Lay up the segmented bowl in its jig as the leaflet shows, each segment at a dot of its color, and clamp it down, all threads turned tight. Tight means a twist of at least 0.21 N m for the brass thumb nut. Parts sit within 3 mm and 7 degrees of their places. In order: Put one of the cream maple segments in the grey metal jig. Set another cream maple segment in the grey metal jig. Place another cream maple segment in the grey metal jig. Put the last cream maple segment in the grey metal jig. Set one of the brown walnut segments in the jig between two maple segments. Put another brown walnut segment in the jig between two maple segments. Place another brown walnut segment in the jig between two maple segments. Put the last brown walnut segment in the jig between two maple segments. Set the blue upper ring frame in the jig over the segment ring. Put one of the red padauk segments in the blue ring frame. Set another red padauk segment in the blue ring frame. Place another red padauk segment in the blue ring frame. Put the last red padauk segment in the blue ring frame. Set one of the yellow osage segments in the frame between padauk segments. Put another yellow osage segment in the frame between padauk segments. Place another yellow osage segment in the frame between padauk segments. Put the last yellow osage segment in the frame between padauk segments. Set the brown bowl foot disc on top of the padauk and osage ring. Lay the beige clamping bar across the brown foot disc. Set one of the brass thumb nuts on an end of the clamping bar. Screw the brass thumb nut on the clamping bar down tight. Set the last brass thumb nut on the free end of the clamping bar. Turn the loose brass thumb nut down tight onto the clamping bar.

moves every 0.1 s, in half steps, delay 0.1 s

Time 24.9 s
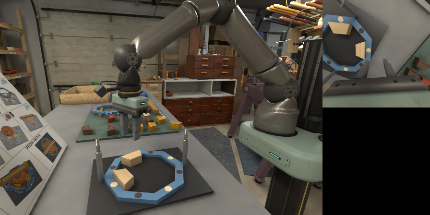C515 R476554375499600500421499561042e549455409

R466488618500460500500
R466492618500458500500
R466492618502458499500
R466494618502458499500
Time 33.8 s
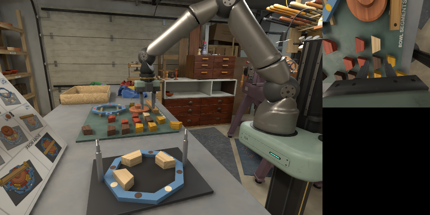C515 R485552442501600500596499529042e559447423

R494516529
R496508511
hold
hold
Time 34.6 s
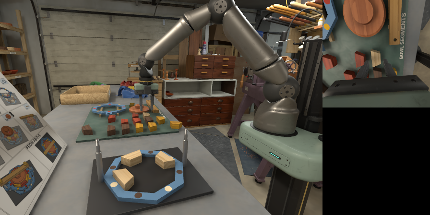C515 R483558453500600500597500524042e555451427

R498530501
R500522500
R500512500
R500506500
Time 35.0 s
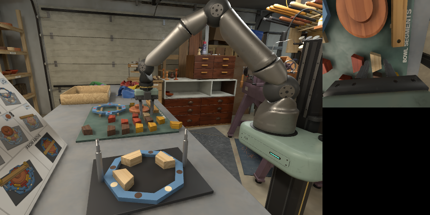C515 R483564454500600500597500524042e552453428

hold
hold
R500500500500500500476
hold
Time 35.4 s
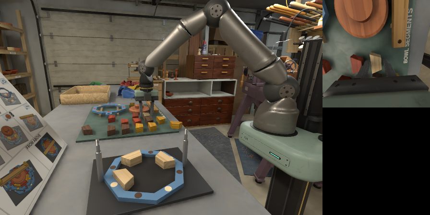C515 R483565454500600500597500524042e552453428

hold
hold
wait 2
R502482499
R502460495500496500500
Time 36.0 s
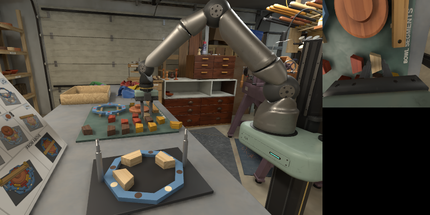C515 R483565454500600500597500524029e552453428

R502442472500480500500
R507438446499462498500
R514448413502444499500
R516464390500434500500e538470473
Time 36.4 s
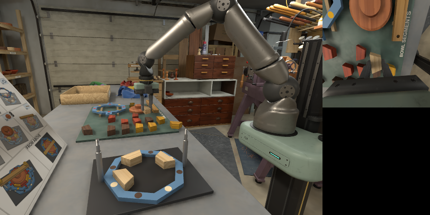C515 R484554447500600500592500539029e558448425

R517480379500434500500e530476475
R518490376499436498500
R519498373500438500500
R520504375500440500500
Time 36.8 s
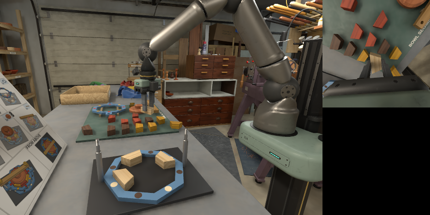C515 R488548422500600500562500579029e564442418

R520506375499442498500
R518508376499444498500
R518510376500446500500
R518510376498448501500
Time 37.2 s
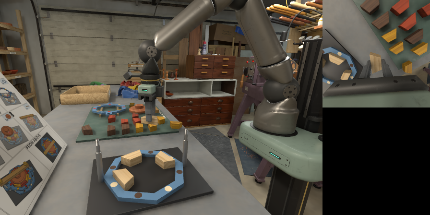C515 R492549394501600501521499598029e565441411

R518512376498448501500
R519514378500448500500
R518516376500448500500
R517518377498448501500
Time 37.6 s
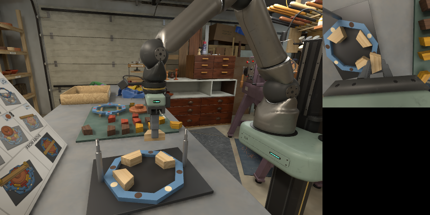C515 R496552366500600501480499598029e562444402

R517520383498448501500e470532461
R516520395500454500500
R511522421500466500500
R509520449500478500500
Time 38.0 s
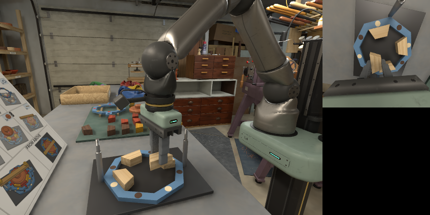C515 R500556340500600500445500583029e556451392

R505512478498490501500
R499504494498496501500
hold
hold
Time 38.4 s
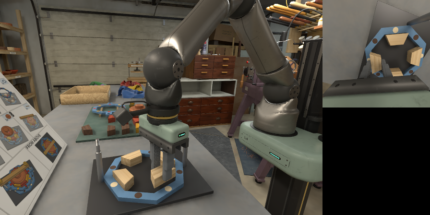C515 R501559333500600500436500577029e554453389

R501504502
R499510503
R499516503502500499500
R501520502
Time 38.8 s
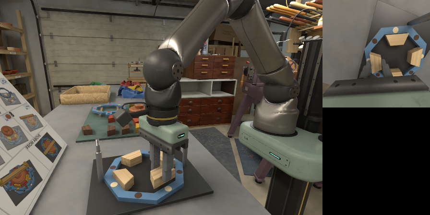C515 R501560334500600500436500577029e554454389

R500516500
R500512500
R500508500
R500506500
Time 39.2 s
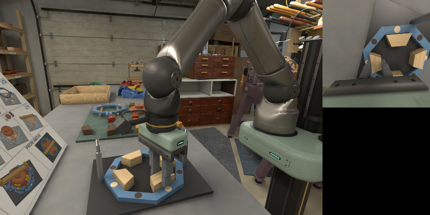C515 R501564334500600501436499577029e553455388

hold
hold
hold
R500502500500500500513
hold
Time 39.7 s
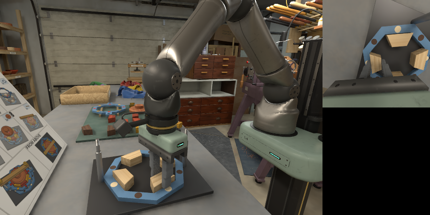C515 R501565334500600500436500577029e552456388

hold
hold
R500496500
R500484500
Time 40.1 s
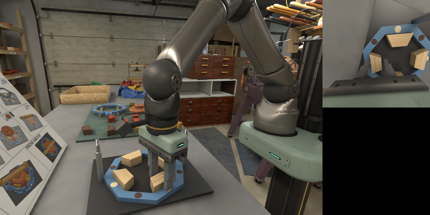C515 R501565334500600501436500577042e552456388

R497470504
R490462520500492500500
R480462543500482500500
R467470571500472500500
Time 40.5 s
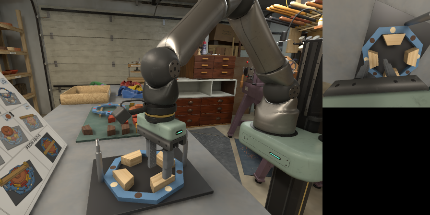C515 R499558337500600500432500574042e554453390

R458476593500464500500
R452482603499460498500
R451484606499458498500
R451488606500458500500
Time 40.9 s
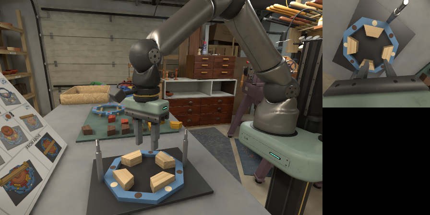C515 R490553357500600500415500552042e554451402

R451492606501458502500
R451494606500458500500e486512564
R452496607500458500500e484518568
R451500606500458500500
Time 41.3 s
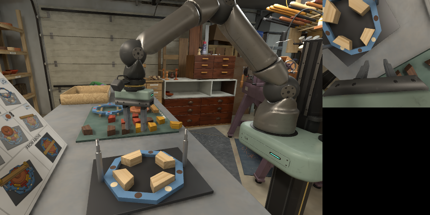C515 R479551381500600500403500522042e551452416

R452502603500458500500
R453508600500460500500
R459512591500464500500
R470518563501474502500
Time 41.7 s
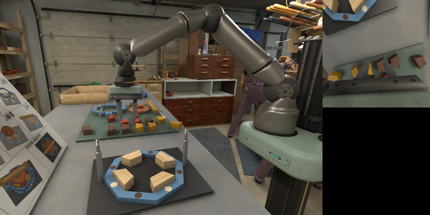C515 R469552401500600500400500495042e548458430

R482520537501484502500
R493512517
R498504505500498500500
hold
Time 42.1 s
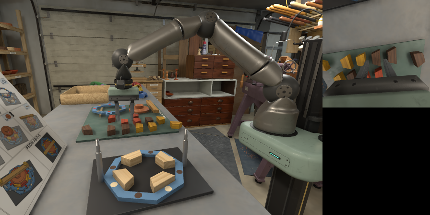C515 R465555412500600500402500481042e545462435

hold
R500512500
R500524500
R501532502
R501532502
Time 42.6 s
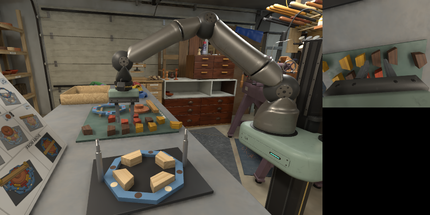C515 R465558411500600500402500481042e545463435

R501528502
R498522501
R500514500
hold
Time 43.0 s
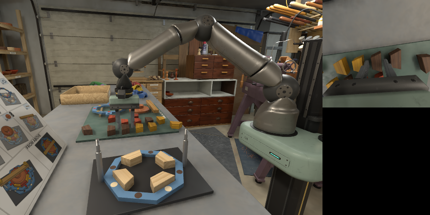C515 R465564412500600500402500481042e543466435

R500502500
R498500501500500500476
hold
hold
